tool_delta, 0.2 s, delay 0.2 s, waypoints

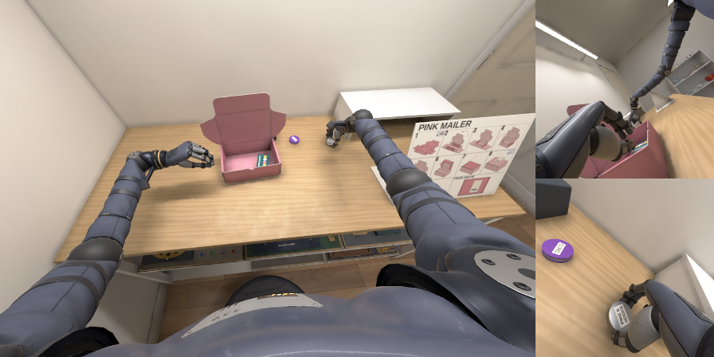R 310 597 648, 0 100 0, -13 0 99, 45, tips 15 16 124, 24 77 125, 5 75 125, -10 40 59, -21 39 54. L -211 493 418, 77 62 15, -61 79 -12, 5, tips 15 -36 125, 23 -57 125, 6 -57 126, -10 -40 66, -21 -39 60. Base. Head -10 55. Camera 1412, 0 81 58, 100 0 0

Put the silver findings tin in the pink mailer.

R505480438500500500486t502526494i498486497m500488497r500501498l500501498 L500500500500500500501t501499499i500500500m500499500r500500500l500501500 B500500500
